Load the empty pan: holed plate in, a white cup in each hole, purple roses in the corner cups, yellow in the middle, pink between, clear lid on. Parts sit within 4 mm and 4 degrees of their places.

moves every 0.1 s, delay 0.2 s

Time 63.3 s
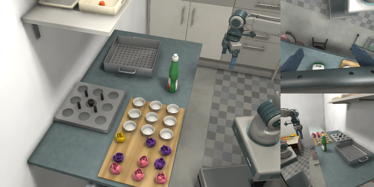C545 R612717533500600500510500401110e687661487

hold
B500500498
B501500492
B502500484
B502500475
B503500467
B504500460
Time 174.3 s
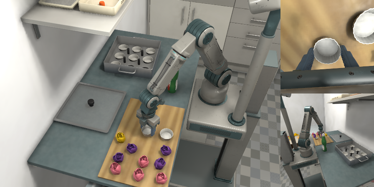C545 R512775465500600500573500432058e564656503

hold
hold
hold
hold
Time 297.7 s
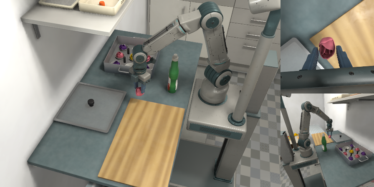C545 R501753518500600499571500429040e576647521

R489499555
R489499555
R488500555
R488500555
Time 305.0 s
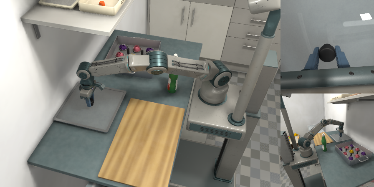C545 R434773511500600500473500404034e521698508

R520462525
R530478537
R534490543e524464505
R534497546
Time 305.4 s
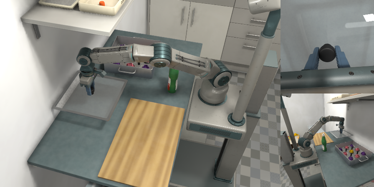C545 R438755517500600500473500404034e526687510

R534500547
R534500549
R533499550500499499500
R531499549
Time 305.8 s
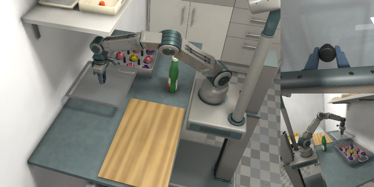C545 R452753536499600500473500404034e536673514

R529500549500499500500e511488517
R528499550500499500500
R527499551
R526499552501499500500
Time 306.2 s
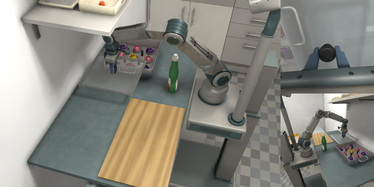C545 R466753557500600500475500403034e542666522

R525499552
R524499552500499500500
R523499553500499500500
R522500554e497504524
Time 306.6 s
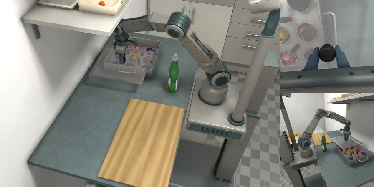C545 R477753579500600500476500403034e545663532

R520499553501499500500
R517499548
R515500541
R510499527
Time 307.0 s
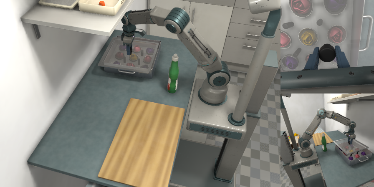C545 R486753602499600500478500402034e544664543

R504499512
hold
hold
hold
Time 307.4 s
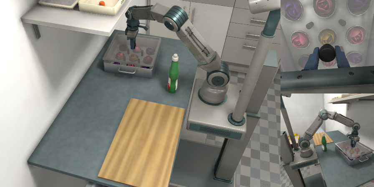C545 R490754614499600500478500402034e544666550

hold
R501498499
hold
hold
hold
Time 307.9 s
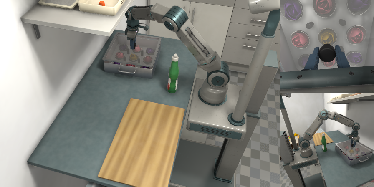C545 R490754614499600500478500402034e544666550

R501506500
R501513500
R501513500
R500508500500501500524
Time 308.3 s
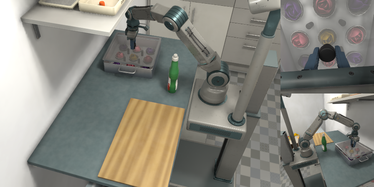C545 R490755614499600501478500402034e544666550

R501503500
hold
hold
R500498499
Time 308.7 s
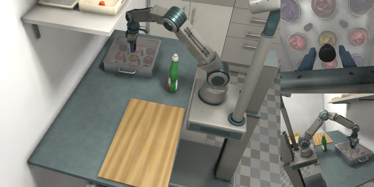C545 R490759614499600500478500403058e543667550

R500487499
R500475500
R501465500
R501461500e507492496
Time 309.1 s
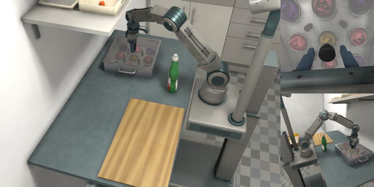C545 R490757614499600500478500403058e543667550

R500463500
R499470500
R500483500
hold
